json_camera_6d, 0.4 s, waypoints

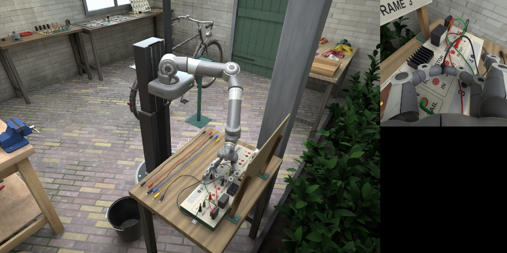R 169 278 1274, -25 90 -35, -97 -23 9, 4, tips 0 -16 159, 30 95 176, 0 11 162, -30 96 176. Base. Camera 1039, 1 -81 -59
{"arm": {"position": [0.169, 0.278, 1.274], "rotation": [0.001, -0.361, -0.933, -0.968, -0.235, 0.089], "gripper": 0.004, "thumb": [0.000, -0.016, 0.159], "index": [0.030, 0.095, 0.176], "middle": [0.000, 0.011, 0.162], "ring": [-0.030, 0.096, 0.176]}, "base": [0.000, 0.000, 0.000]}

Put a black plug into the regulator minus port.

{"arm": {"position": [0.167, 0.284, 1.278], "rotation": [0.001, -0.360, -0.933, -0.967, -0.239, 0.092], "gripper": 0.000, "thumb": [0.000, 0.000, 0.149], "index": [0.030, 0.095, 0.176], "middle": [0.000, -0.013, 0.145], "ring": [-0.030, 0.094, 0.177]}, "base": [0.000, 0.000, 0.000]}
